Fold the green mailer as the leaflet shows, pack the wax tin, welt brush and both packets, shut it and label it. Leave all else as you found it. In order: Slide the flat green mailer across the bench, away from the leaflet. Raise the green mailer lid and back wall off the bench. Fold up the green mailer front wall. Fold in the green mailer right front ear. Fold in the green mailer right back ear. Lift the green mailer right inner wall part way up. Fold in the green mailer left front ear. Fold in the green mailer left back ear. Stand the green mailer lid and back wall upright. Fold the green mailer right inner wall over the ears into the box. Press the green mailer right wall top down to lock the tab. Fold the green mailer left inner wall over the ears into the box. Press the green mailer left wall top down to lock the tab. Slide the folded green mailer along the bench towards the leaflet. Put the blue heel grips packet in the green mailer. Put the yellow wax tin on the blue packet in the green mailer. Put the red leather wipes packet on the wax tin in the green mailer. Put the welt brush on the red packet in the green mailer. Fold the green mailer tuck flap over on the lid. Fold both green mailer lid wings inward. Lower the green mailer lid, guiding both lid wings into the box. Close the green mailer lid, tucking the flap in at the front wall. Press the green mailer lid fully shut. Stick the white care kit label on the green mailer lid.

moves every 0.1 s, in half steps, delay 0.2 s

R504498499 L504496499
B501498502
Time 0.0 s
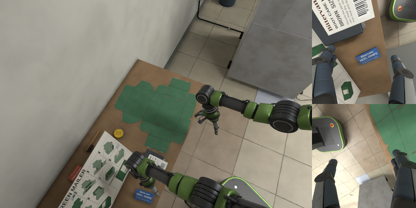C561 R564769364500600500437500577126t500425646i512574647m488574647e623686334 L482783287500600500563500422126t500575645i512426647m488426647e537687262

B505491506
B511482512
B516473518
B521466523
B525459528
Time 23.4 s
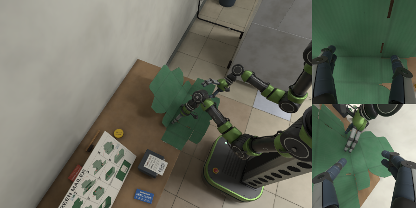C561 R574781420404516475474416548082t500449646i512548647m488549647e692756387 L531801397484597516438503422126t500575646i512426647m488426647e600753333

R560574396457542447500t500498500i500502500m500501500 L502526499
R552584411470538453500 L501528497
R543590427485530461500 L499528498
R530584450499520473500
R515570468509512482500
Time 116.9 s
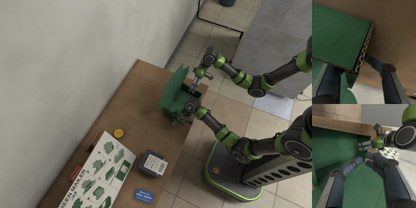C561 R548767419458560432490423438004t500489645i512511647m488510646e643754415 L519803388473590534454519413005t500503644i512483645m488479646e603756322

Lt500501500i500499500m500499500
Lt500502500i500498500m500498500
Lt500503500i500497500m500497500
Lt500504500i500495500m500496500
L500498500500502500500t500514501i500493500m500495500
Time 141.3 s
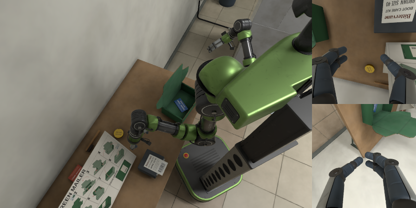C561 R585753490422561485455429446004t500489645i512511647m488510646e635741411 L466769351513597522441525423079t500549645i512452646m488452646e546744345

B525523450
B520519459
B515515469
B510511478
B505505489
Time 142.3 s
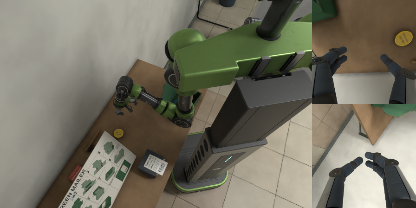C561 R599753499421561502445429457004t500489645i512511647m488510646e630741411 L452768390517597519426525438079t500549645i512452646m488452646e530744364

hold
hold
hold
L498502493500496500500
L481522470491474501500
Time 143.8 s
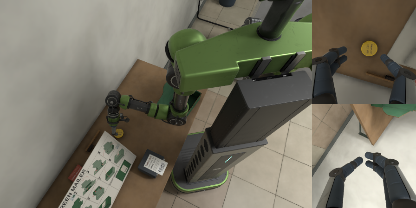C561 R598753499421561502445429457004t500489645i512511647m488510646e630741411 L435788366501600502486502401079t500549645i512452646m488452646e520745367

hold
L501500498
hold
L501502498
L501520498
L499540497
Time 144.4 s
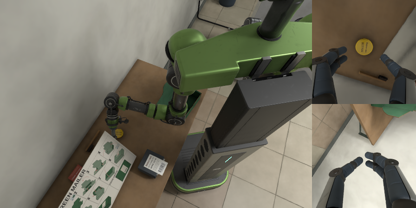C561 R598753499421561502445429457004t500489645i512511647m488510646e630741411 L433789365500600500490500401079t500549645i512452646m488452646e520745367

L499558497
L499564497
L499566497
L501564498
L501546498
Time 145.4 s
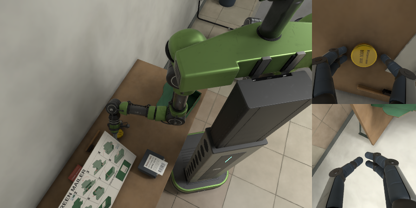C561 R598753499421561502445429457004t500489645i512511647m488510646e630741411 L433805365500600500490500401079t500549645i512452646m488452646e520745367

hold
Lt500495500i500505500m500505500
hold
Lt500495500i500505500m500505500
Lt500495500i500505500m500505500
Lt500495500i500505500m500505500
Lt500495500i500505500m500505500
Lt500495500i500505500m500505500
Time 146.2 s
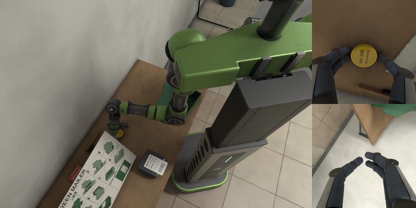C561 R598753499421561502445429457004t500489645i512511647m488510646e630741411 L433805365500600500490500401065t500541645i512459646m488459646e520745367

Lt500495500i500505500m500505500
Lt500495500i500505500m500505500
Lt500500501i500505500m500505500
Lt500498500i500501500m500501500
Lt500494499i500503500m500503500
Lt500489498i500505499m500504499
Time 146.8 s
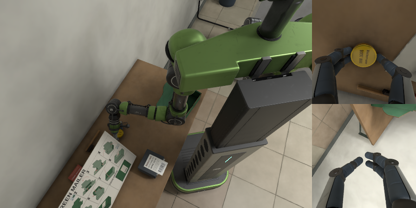C561 R598753499421561502445429457004t500489645i512511647m488510646e630741411 L433805365500600500490500401055t500537646i512465647m488465647e520745367

Li500506499m500506499
Lt500490498i500508499m500507499
Lm500508499
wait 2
L501498498
L501492498
L501482498
L501464498
L501450498
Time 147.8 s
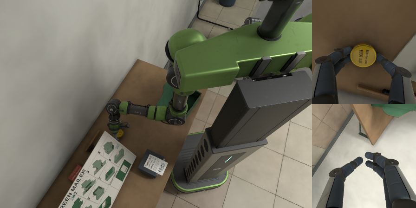C561 R598753499421561502444429457004t500489645i512511647m488510646e630741411 L433804365500600500490500401053t500535645i512464647m488464647e520745367

L501440498
L501438498
L501452498
hold
hold
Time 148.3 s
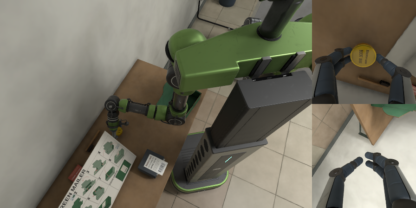C561 R598753499421561502445429457004t500489645i512511647m488510646e630741411 L433794364499600500490500401053t500535645i512464647m488464647e520745367

hold
hold
hold
L526470530510516495500
L549444561520532490500
L567422589524548487500
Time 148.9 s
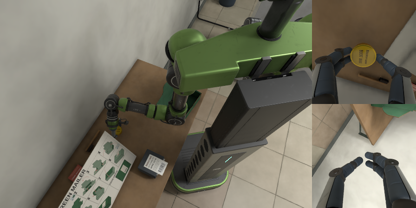C561 R598753499421561502444429457004t500489645i512511647m488510646e630741411 L433792365500600500490500401053t500535645i512464647m488464647e520745367

L573416601523558489500
L577416607519566494500
L580418612516572497500
L581422615510578501500
L583426615506584506500
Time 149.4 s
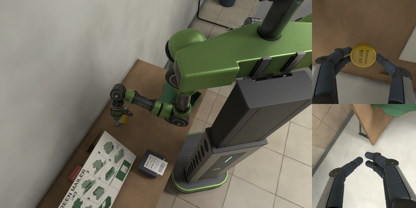C561 R598753499421561502445429457004t500489645i512511647m488510646e630741411 L447776385509599512453515413053t500535645i512464647m488464647e528744364

L585430616503588510500
L585432616499590515500
L585434616498590518500
L585434616497588522500
L587434617496588524500
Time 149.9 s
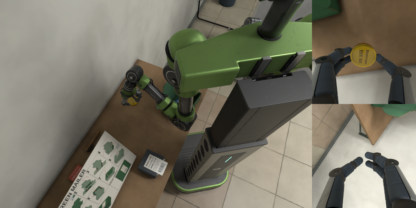C561 R598753499421561502445429457004t500489645i512511647m488510646e630741411 L462764406508599508415511449053t500535645i512464647m488464647e530744358

L588432617497586527500
L594430615497584528500
L595426611497578528500
L599424604495574528500
L604420597495568528500
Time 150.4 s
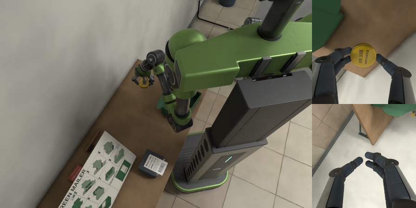C561 R598753499421561502444429457004t500489645i512511647m488510646e630741411 L478751429494600503400493505053t500535645i512464647m488464647e522744359

L611418589493564527500
L616418580493560525500
L624420568494556523500
L631422556495554521500
L639428540493552519500
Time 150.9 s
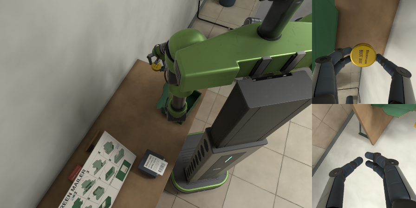C561 R598753499421561502444429457004t500489645i512511647m488510646e630741411 L499735447476597505415477548053t500535645i512464647m488464647e521744375

L644436524493552519500
L650454507494552517500
L652476489497552514500
L643510465499554510500
L629542445500554506500
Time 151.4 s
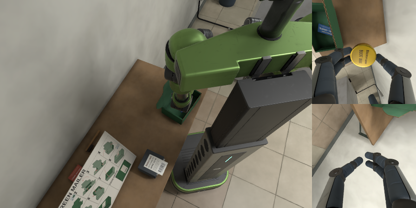C561 R599753499421561502445429457004t500489645i512511647m488510646e630741411 L529723454465593512445469577053t500535645i512464647m488464647e531742386

L603578430500554500500
L576602422498550495500
L543622418495546490500
L514632416490540486500
L489634416485534482500
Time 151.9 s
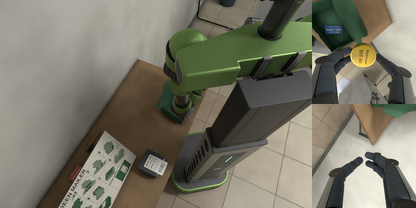C561 R599753499421561502445429457004t500489645i512511647m488510646e630741411 L550736443470592524476469592053t500535645i512464647m488464647e521745368

L470634416481526481500
L455630415476518479500
L445624415474512476500
L441614420472504476500
L443602427473496474500
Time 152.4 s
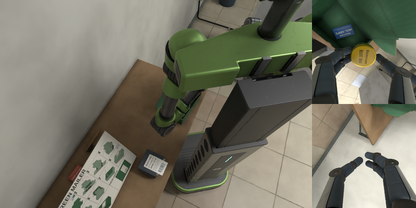C561 R598753499421561502445429457004t500489645i512511647m488510646e630741411 L545763427485598516490483598053t500535645i512464647m488464647e495739345

L451582439476492477500
L463570453483490481500
L476574471489494488500
L488588485
L494602492
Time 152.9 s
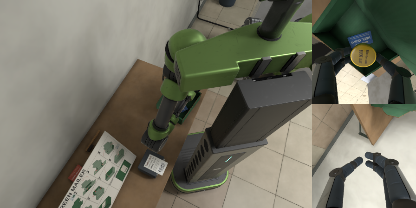C561 R598753499421561502445429457004t500489645i512511647m488510646e630741411 L536779416498600502485498599053t500535645i512464647m488464647e492730325

L499606496
L499588497
L501564498
L501538498
L501522498t500494499i500506499m500506499
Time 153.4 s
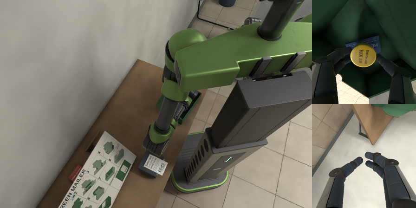C561 R598753499421561502445429457004t500489645i512511647m488510646e630741411 L535798415500600500485500599053t500535645i512464647m488464647e494730325

Lt500498500i500502500m500502500
Lt500501500i500499500m500499500
Lt500502500i500498500m500498500
Lt500503500i500497500m500497500
hold
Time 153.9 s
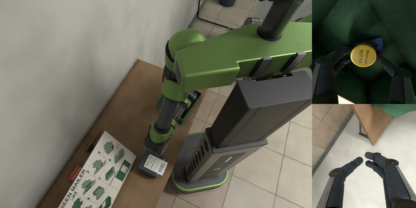C561 R598753499421561502445429457004t500489645i512511647m488510646e630741411 L535802415500600500485500599056t500536645i512463647m488463647e494730325

Lt500502500i500499500
hold
Lt500501500
hold
L501496498
L501472498
L501446498
L501422498
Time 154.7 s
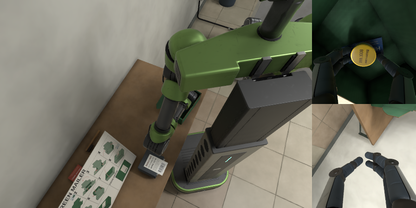C561 R598753499421561502445429457004t500489645i512511647m488510646e630741411 L535801415500600500485500599061t500539645i512461647m488461647e494730325

L499412497
L501408498
L501414498
L501436498
hold
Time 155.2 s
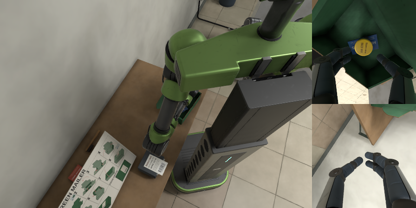C561 R598753499421561502445429457004t500489645i512511647m488510646e630741411 L535785415500600500485500599061t500539645i512461647m488461647e493729324

hold
hold
hold
hold
L524468527512508508500t500507500i500493500m500493500
L548434557522516516500
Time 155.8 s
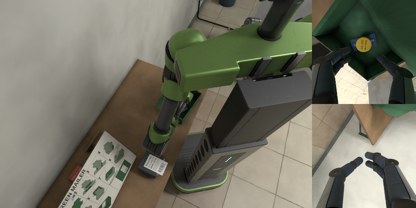C561 R598753499421561502445429457004t500489645i512511647m488510646e630741411 L535780415500600500485500599061t500539645i512461647m488461647e493730324

L564404577533518522500
L567388582537514528500
L557376579540506531500
L543366572541496533500
L521358562541482535500
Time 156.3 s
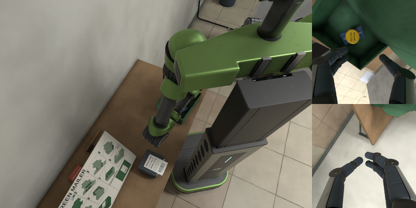C561 R598753499421561502444429457004t500489645i512511647m488510646e630741411 L545763429486597520495479598074t500546645i512455647m488455647e495738343

L497356552538470536500
L465358539532456536500
L438364525526444536500
L412378510518432534500
L390394494510424531500
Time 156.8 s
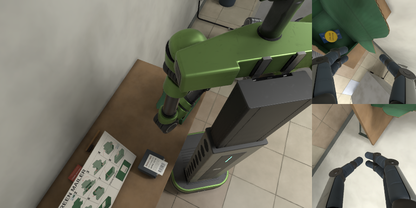C561 R598753499421561502445429457004t500489645i512511647m488510646e630741411 L544738440461585536487456589074t500546645i512455647m488455647e511744361

L372416477502418526500
L362436465495414520500
L354460456491416514500
L351480448489418507500
L347500441487424502500
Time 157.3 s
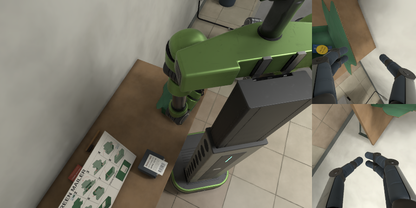C561 R599753499421561502445429457004t500489645i512511647m488510646e630741411 L521719437434574511454448571074t500546645i512455647m488455647e523745371

L349514435489430496500
L352526426489436494500
L356534421492442493500
L363542412493446491500
L367546407493450491500
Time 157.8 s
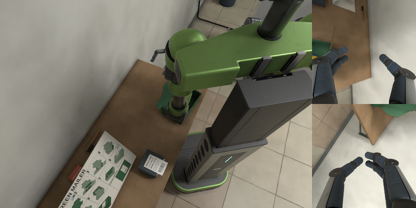C561 R598753499421561502445429457004t500489645i512511647m488510646e630741411 L490721423440574470422454542074t500546645i512455647m488455647e521745370

L376552400495452490500
L382558396497456490500
L387562391498458493500
L391566388498462493500
L395570388498464495500
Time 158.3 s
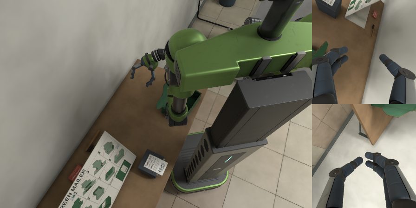C561 R598753499421561502445429457004t500489645i512511647m488510646e630741411 L466731404459576450409461515074t500546645i512455647m488455647e522744360

L397574388497468497500
L399576389494472500500
L398578391493476502500
L396578392490480503500
L395578394486486504500
